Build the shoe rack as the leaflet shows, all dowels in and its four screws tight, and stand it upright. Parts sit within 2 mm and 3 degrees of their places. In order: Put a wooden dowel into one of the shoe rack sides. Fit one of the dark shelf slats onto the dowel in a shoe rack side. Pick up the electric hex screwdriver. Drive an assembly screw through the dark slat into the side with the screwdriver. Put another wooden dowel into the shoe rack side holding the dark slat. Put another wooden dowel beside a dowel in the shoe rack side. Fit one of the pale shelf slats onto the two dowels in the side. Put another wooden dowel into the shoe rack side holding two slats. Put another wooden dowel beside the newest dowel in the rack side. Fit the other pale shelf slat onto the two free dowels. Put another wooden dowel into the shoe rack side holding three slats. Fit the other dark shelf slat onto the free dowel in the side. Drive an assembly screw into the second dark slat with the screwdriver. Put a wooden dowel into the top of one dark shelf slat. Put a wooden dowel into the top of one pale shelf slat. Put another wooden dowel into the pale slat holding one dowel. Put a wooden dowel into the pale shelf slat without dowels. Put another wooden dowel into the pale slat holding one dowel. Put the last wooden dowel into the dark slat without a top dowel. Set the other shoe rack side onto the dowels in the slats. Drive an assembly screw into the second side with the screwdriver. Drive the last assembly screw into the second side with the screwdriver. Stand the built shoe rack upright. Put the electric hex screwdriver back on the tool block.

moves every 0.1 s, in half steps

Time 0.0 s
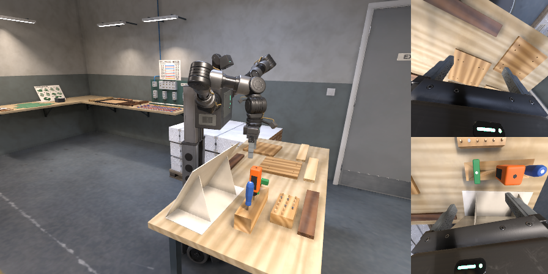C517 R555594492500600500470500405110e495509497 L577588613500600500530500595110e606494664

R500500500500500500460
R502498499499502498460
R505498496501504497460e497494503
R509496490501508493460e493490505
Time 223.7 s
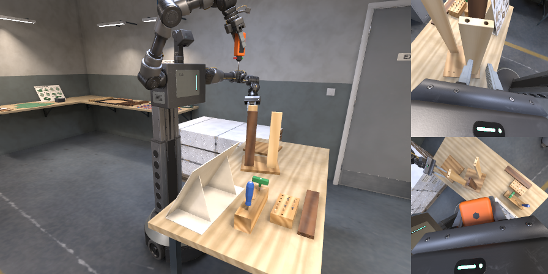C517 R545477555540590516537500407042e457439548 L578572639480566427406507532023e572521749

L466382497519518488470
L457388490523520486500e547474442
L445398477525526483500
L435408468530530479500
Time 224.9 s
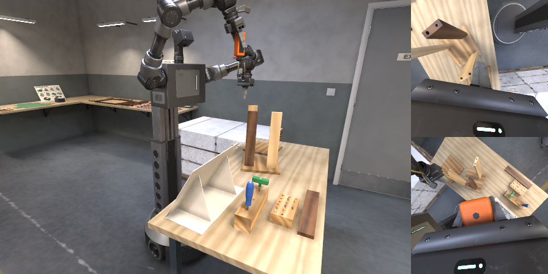C517 R545477554540590516537500407042e457440548 L564551622493599490445505583000e591485688

L581526508519520483500e483456475
L570516512513514488500e483462485
L552510511508510493500e487470495
L535504507507506495500e491480495
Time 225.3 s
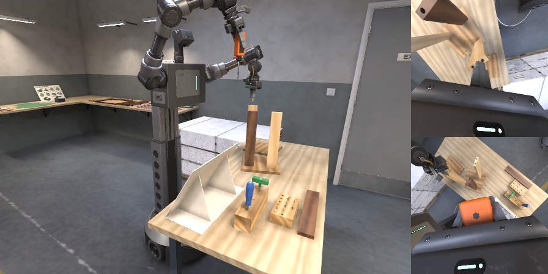C517 R545477555540590516537500407042e457439548 L577555624499600499453500588000e588478684

L519502503e495490498
hold
L500500500499500498500
hold
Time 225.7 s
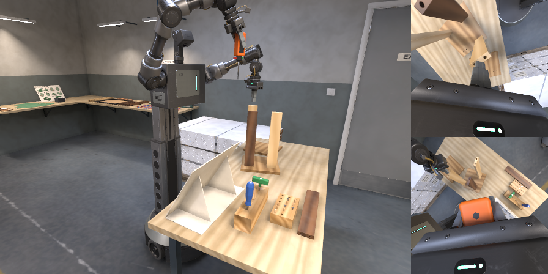C517 R545477555540590516537500407042e457440548 L579555624500600500454500589000e587477683

hold
L498506501
L498516501e500498500
L500524500e497494499
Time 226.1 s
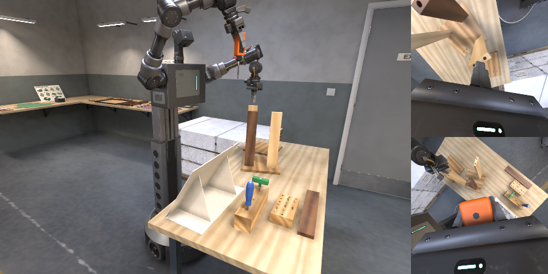C517 R545477555540590516537500407042e457440548 L579557624500600500454500589000e587477683

L501528502e496490500
L499530503e499496498
L499528503e502500499
L499526503498500501500e504506498
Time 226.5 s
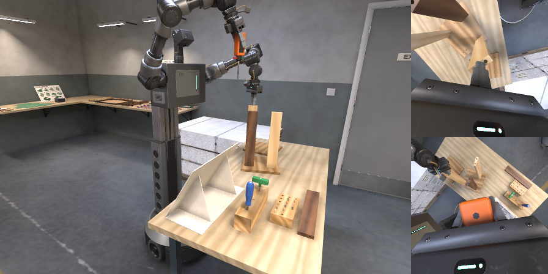C517 R545477555540590516537500407042e457439548 L579561624500600500454500589000e586475683

L499534503
L502560504
L503582503501500502500
L503578503
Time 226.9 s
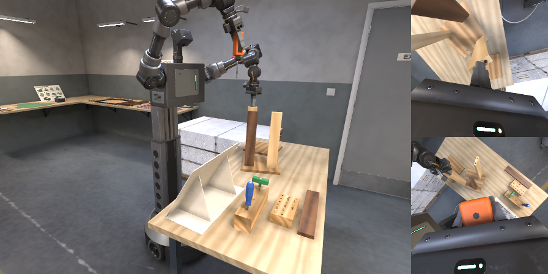C517 R544476555540590516537500407042e457439547 L578563624502600499454502589000e587476682

L510504498501500502510
L508504499500500500505
hold
hold
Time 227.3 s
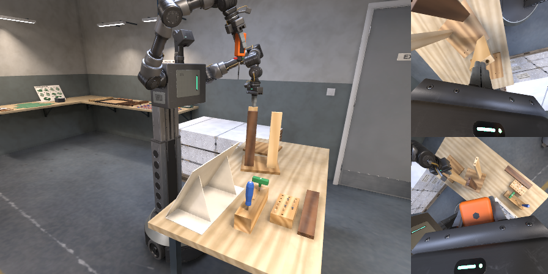C517 R546477554540590516537500407042e457440548 L580563623501600499454502589000e587476682

hold
L496496502501500502500
L497486503
L497466503e486468508
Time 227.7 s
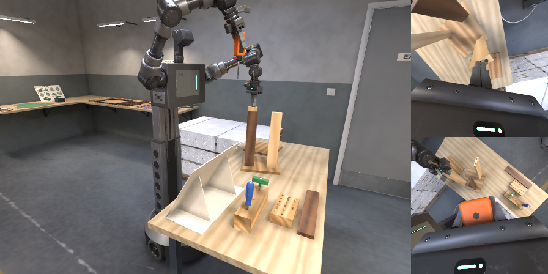C517 R545477555540590516537500407042e457439548 L579562624501600499454501589000e587476683

L494448507501500502500e474450511
L493440505e474450511
L494440502e478462509
L498450501e483472507
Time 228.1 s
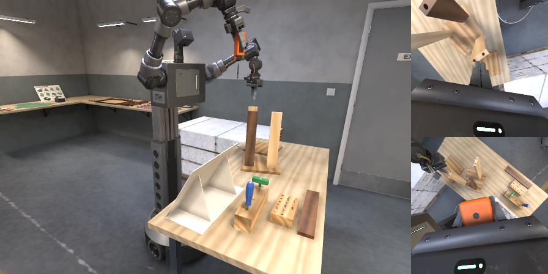C517 R545477555540590516537500407042e457439547 L579552625500600499454501589000e582467685

L502460499
L502472499
L500482500
hold
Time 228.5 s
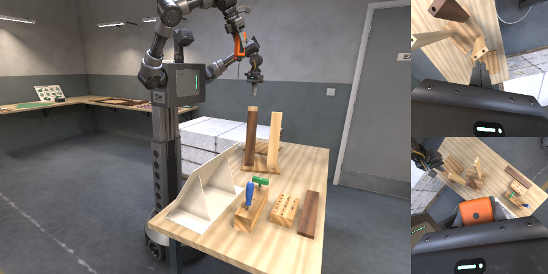C517 R546477555540590516537500407042e457439547 L579545624500600499454500589000e580463686

hold
hold
L500500500
hold
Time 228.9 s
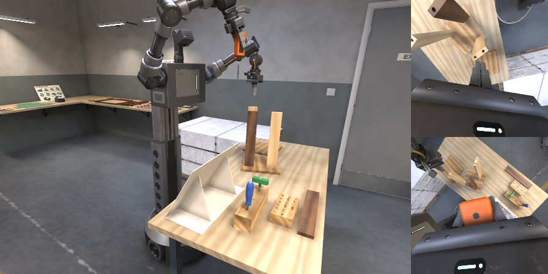C517 R545477555540590516537500407042e457439547 L579545624500600500454500589000e580463686

B502500498
B506500490
B512500478
R500500494 B519499466
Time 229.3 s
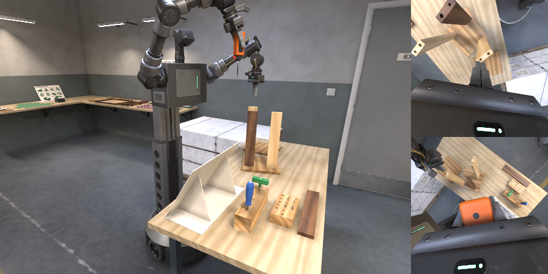C517 R544476552541590515535500406042e456439545 L580545620500600499457501590000e583463680

B525499456
L500502489 B531498446
B536498438
R496498495 B540498432
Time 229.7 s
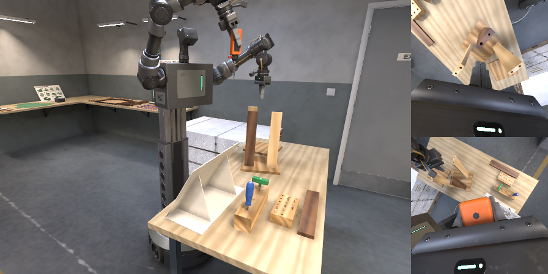C517 R537477527542590508520500402042e449439536 L583545589500600499471501596000e595463649

B542497428
L497498499 B544497422
B545497422
B547496420
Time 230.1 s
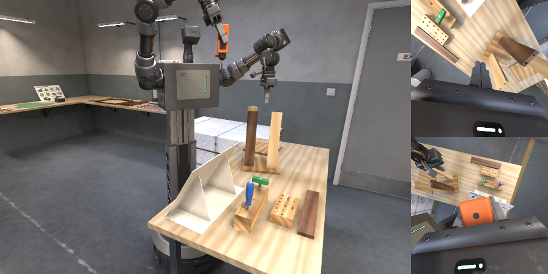C517 R518477493543590497494500400042e436439525 L578545541500600500497500600000e605463602

B545497422
B543497426
B540497431
B536497437
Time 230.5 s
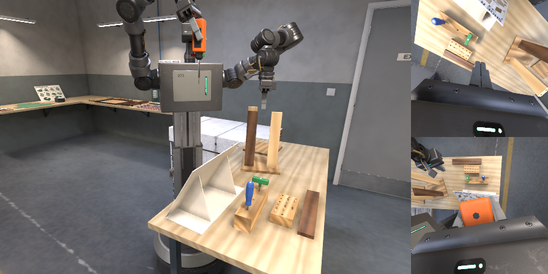C517 R495477467541590488473500404042e422439517 L564545501500600500519500598000e603463555

B532498446
R499496507 L500498506 B526498456
B520499466
R505496507 B514499477
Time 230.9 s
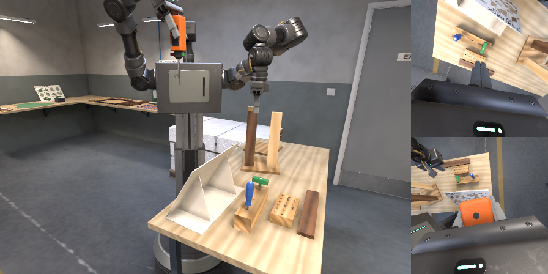C517 R480477456540590484462500408042e413439514 L553545482500600500530500595000e597463526

B508499488
R506496508 L506498508
L503498507
hold
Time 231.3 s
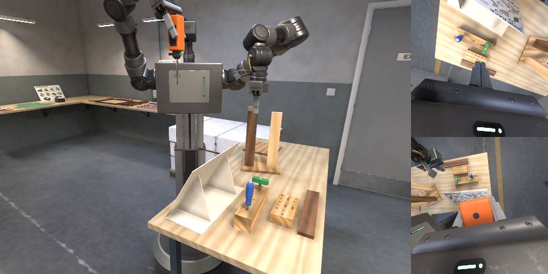C517 R479477455539590483460500408042e412439513 L552545480500600500531500595000e597463522

hold
hold
hold
hold
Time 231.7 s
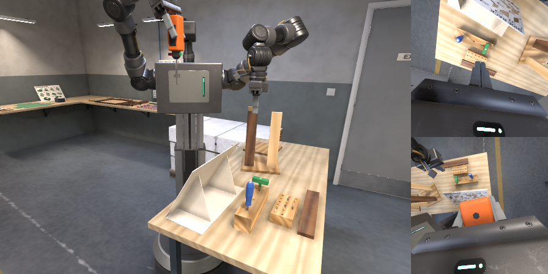C517 R479477455540590483460500408042e412439513 L552545479500600500532500595000e596463522

hold
hold
hold
L500500500500500500521 B500500500
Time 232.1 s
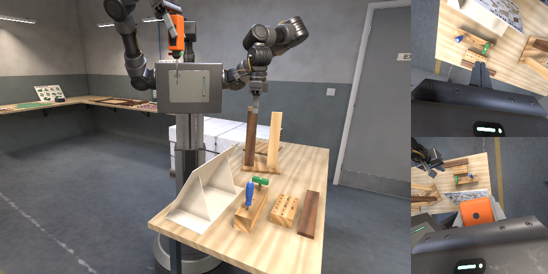C517 R479477455539590483460500408042e411439513 L552545480500600500532500595000e596463522

L500502500500498500500
L504506500501494502500e502498504
L509512501501486502500e507502506
L513518501500480504500e512510504
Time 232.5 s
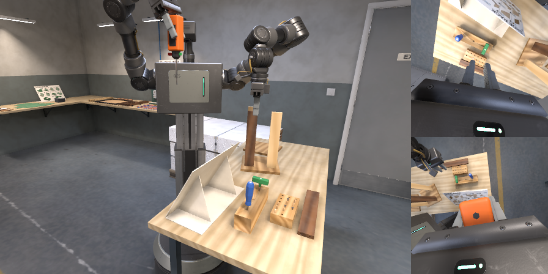C517 R479477455540590483460500408042e412439513 L553546479499600500527500596021e597463522

L517524499500472506500e525522503
L521530498501464508500
L524536496503456507500
L524540496504452509500
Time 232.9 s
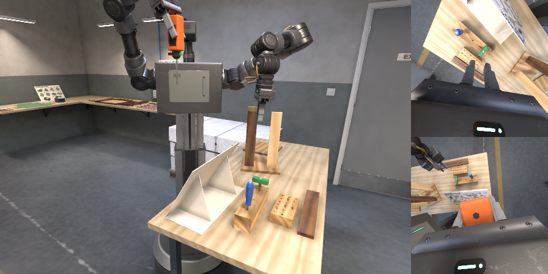C517 R479477455539590483460500408042e411439513 L557552479494600500504500600021e602469523

L524540496504450509500
L525538498504448509500
L523536499505448507500
L523536499506448508500
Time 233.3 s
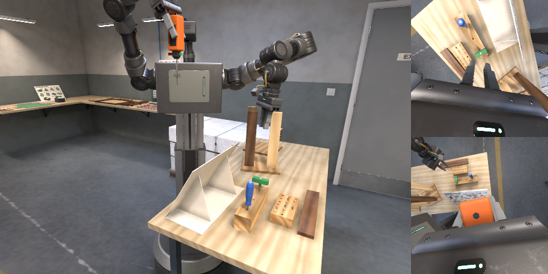C517 R479477455539590483460500408042e411439513 L562561478487599501465495594021e609477524

L521534498506446508500
L521532498505446507500e522528512
L519532499507448506500e517524510
L519530499507448506500
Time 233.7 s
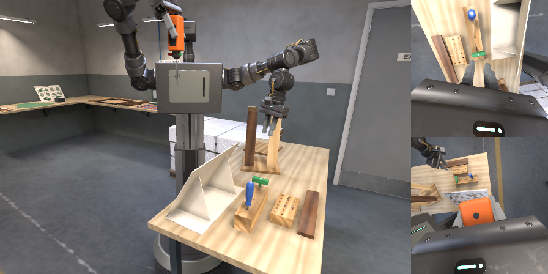C517 R479477455539590483460500408042e412439513 L566567478483599499437490577021e614483526

L519530499507448508500
L517530499507448508500
L517530499509448505500
L517528499509448505500
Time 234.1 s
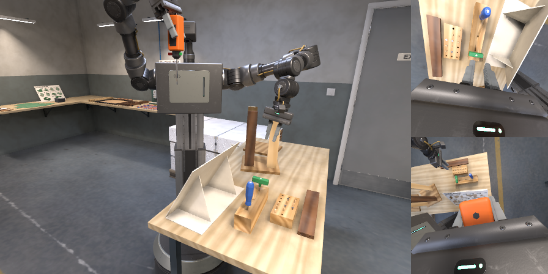C517 R479477455539590483460500408042e412439513 L570574477479598498412482545021e618489528

L514528498509448505500
L514528498509448505500
L514528498509446505500e513520510
L517528499509446505500e511516511
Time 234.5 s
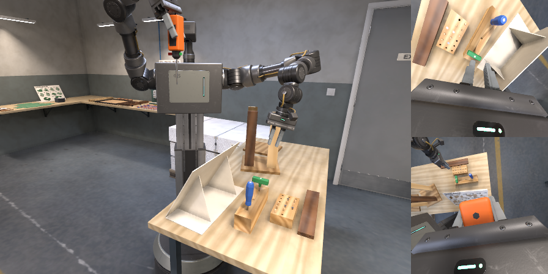C517 R479477455539590483460500408042e412439513 L572579477476597496404477514021e621494530

L517530499509448505500
L514530498509448505500
L515530500510448504500
L517530499510448504500
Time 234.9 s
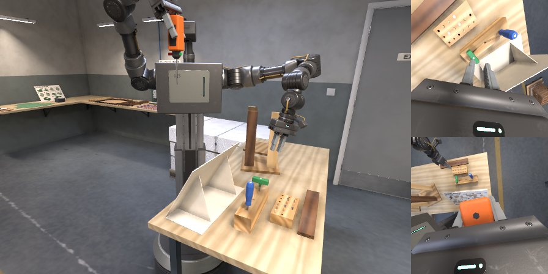C517 R479477455539590483460500408042e412439513 L576586476475597494407474472021e623499532

L516532498510448504500
L517534499509448505500
L517534499509448505500
L517534499510448504500
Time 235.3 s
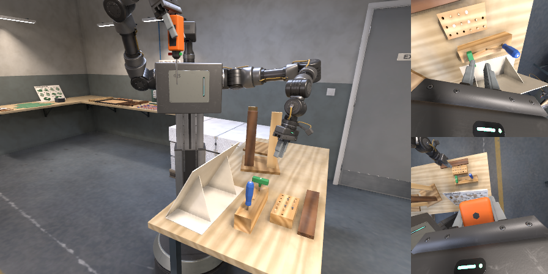C517 R479477455539590483460500408042e412439513 L580593476474596491425474439021e625504533

L517536499510448504500
L519536499510448504500e507518508
L522540500509448505500e506516508
L522540500509448505500e505520507
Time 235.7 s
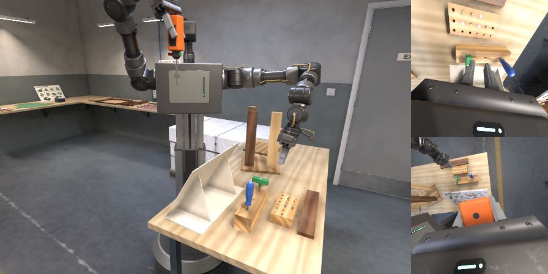C517 R479477455539590483460500408042e412439513 L584600476475596489452477415021e626508534

L522542500510448504500
L522542500510448504500
L523548499510448504500
L525548498509446505500
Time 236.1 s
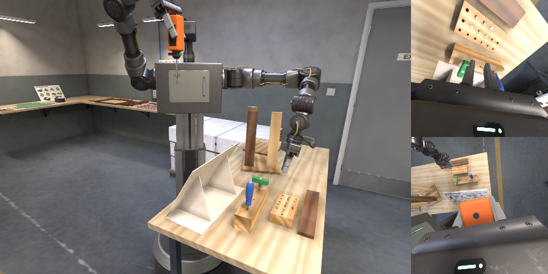C517 R479477455539590483460500408042e411439513 L588609475476596487487483402021e627513535

L528550499509446505500
L528552499509448505500
L528554499510450504500
L529556497510448504500
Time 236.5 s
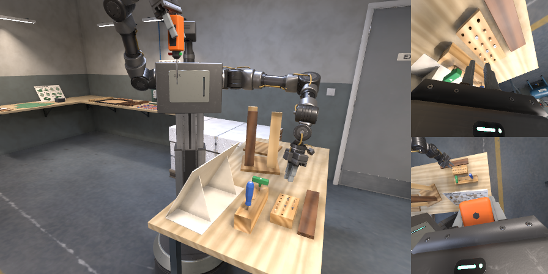C517 R479477455539590483460500408042e411439513 L594620475478596485523491403021e627520535

L532558498509448505500
L532558498508450503500e495530493
L530554499508456503500e493526494
L525548498506462504500e493526494
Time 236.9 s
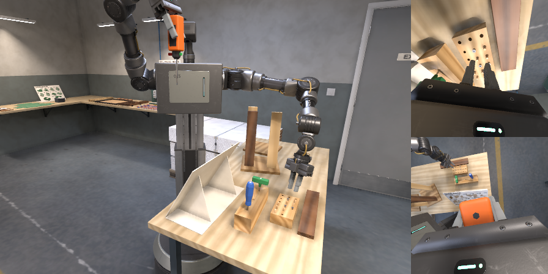C517 R479477455539590483460500408042e412440513 L599631474480597484551497414021e626526534

L521538498503470503500e495520498
L515530500503476501500
L511520500503484501500
L506514500503490501500
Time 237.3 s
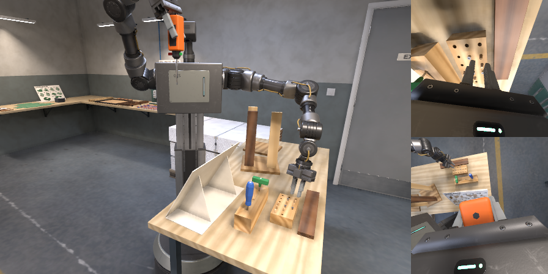C517 R479477455539590483460500408042e411439513 L603637474481597483566500425021e624530533

hold
L500502500500498500500
hold
L501498502
hold
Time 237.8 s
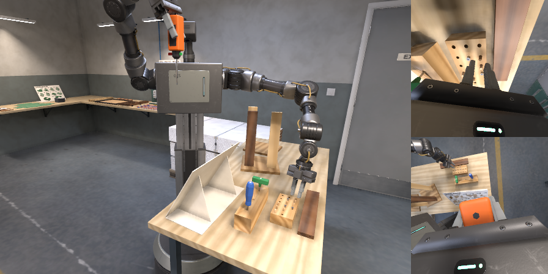C517 R479477455539590483460500408042e411439513 L603638474481597483567500426021e624531533

L501502502
L501508502499500498500
L501516502
L501520502
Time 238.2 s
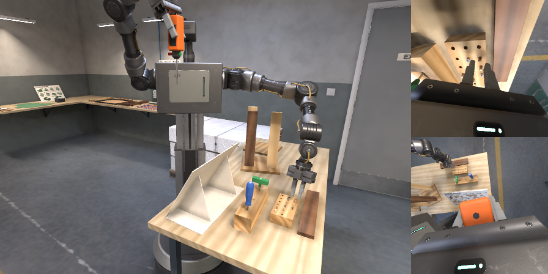C517 R479477455539590483460500408042e411439513 L604639474482597483567500426021e624531533

L501520502
L500516500
L500514500
L500512500
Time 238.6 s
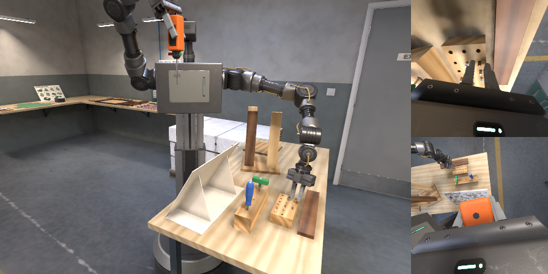C517 R479477455539590483460500408042e411439513 L604643474482597483567500426021e623534532

hold
L498502501
hold
L499500503500500500479
hold
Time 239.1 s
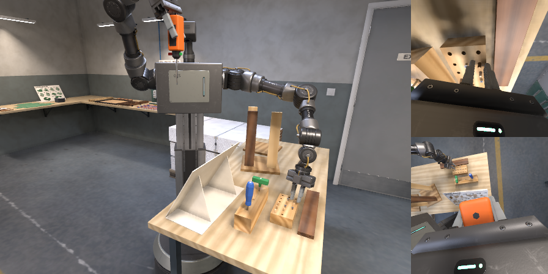C517 R479477455539590483460500408042e411439513 L604644474482597483567500426021e623534532

hold
hold
hold
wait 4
L500490500
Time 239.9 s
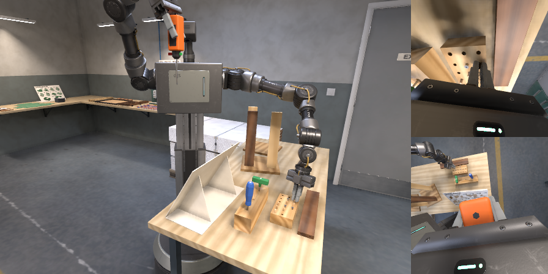C517 R479477455539590483460500408042e411439513 L604644474482597483567500426006e623534532

L500480500
L503464503
L513456510501500502500
L534468531503500507500
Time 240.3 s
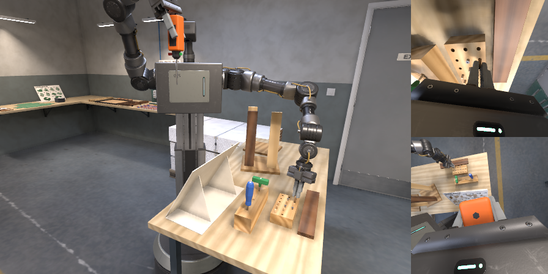C517 R479477455539590483460500408042e411439513 L605638475482597483567500426006e625531534

L558492552505500513500
L575510567504500516500
L584514574505500517500
L585516582505498517500
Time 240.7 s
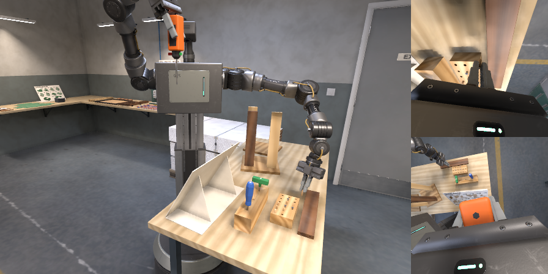C517 R479477455539590483460500408042e411439513 L618638487472595486567509426006e629531543

L585514586507498517500
L579512588506498515500e510506529
L577512592506498515500e506510521
L572512596506498515500e503514523
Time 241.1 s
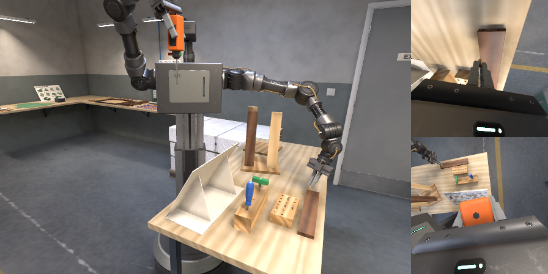C517 R479477455539590483460500408042e411439513 L634641504462592490566520428006e631532550

L569512599506498515500
L562510604505496513500
L557508608505496511500
L548506612506496508500
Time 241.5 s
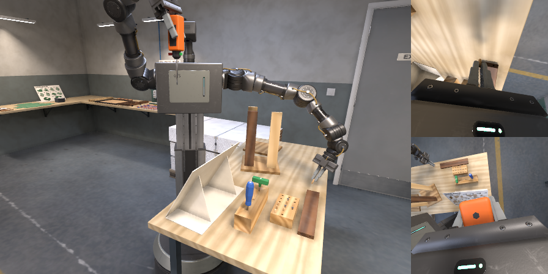C517 R479477455539590483460500408042e411439513 L647643524454588492566529430006e632537555

L540504613506496508500
L533504616505494507500
L526502621504494505500
L515500621503494503500
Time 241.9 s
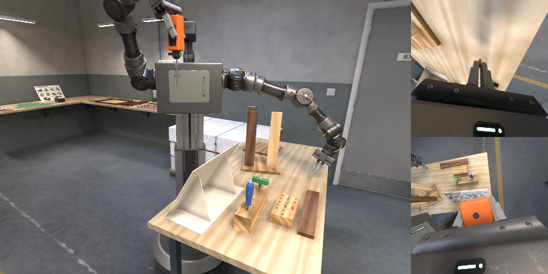C517 R479477455539590483460500408042e411439513 L654644545450586494566534433006e633540565

L505498623503494503500
L494496623503494501500
L487494622503492497500
L477492618502492495500
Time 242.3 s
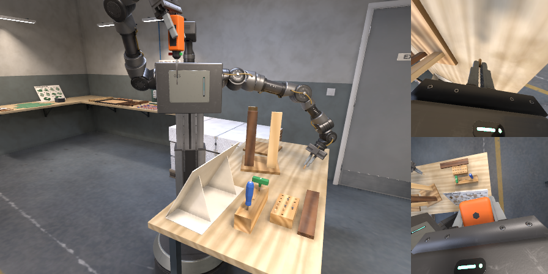C517 R479477455539590483460500408042e412439513 L654644572449586493569536437006e635535580

L470490616501492493500
L460488614499492492500
L453488612499490492500
L444486605498488490500
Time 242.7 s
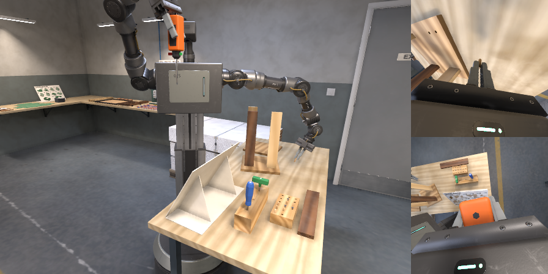C517 R479477455539590483460500408042e411439513 L647642595455589491574532441006e636527588

L438486603498490490500
L434486598497490488500
L429486596497490486500
L422486590498490486500
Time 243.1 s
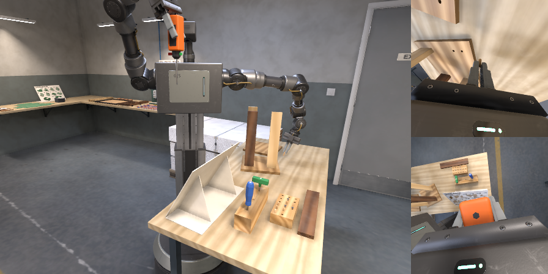C517 R479477455539590483460500408042e411439513 L635639615463592487581525447006e636525591

L419486587498490486500
L417486582498488484500
L413486577495488483500
L406488571494486481500
